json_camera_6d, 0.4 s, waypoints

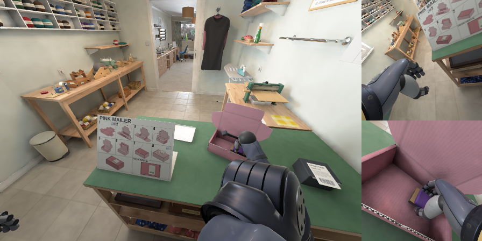R 344 181 746, 1 80 60, 50 -52 69, 46, tips 15 23 124, 21 85 125, 5 84 125, -13 83 121, -27 83 109. L -458 308 311, -3 72 69, 24 68 -70, 33, tips 15 -23 125, 21 -71 125, 4 -71 125, -13 -71 121, -27 -74 109. Base. Head -48 36. Camera 614, 0 -81 -59
{"right": {"position": [0.344, 0.181, 0.746], "rotation": [-0.866, -0.296, 0.403, 0.500, -0.523, 0.690], "gripper": 0.046, "thumb": [0.015, 0.023, 0.124], "index": [0.021, 0.085, 0.125], "middle": [0.005, 0.084, 0.125], "ring": [-0.013, 0.083, 0.121], "little": [-0.027, 0.083, 0.109]}, "left": {"position": [-0.458, 0.308, 0.311], "rotation": [0.971, -0.140, 0.194, 0.237, 0.678, -0.696], "gripper": 0.033, "thumb": [0.015, -0.023, 0.125], "index": [0.021, -0.071, 0.125], "middle": [0.004, -0.071, 0.125], "ring": [-0.013, -0.071, 0.121], "little": [-0.027, -0.074, 0.109]}, "base": [0.000, 0.000, 0.000], "head": [-0.837, 0.630]}

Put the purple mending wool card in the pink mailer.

{"right": {"position": [0.344, 0.193, 0.760], "rotation": [-0.867, -0.297, 0.400, 0.498, -0.532, 0.685], "gripper": 0.038, "thumb": [0.015, 0.024, 0.124], "index": [0.021, 0.083, 0.125], "middle": [0.005, 0.082, 0.125], "ring": [-0.013, 0.081, 0.121], "little": [-0.027, 0.081, 0.109]}, "left": {"position": [-0.458, 0.308, 0.312], "rotation": [0.971, -0.139, 0.194, 0.236, 0.676, -0.698], "gripper": 0.033, "thumb": [0.015, -0.023, 0.125], "index": [0.021, -0.070, 0.125], "middle": [0.004, -0.071, 0.125], "ring": [-0.013, -0.071, 0.121], "little": [-0.027, -0.073, 0.109]}, "base": [0.000, 0.000, 0.000], "head": [-0.837, 0.630]}
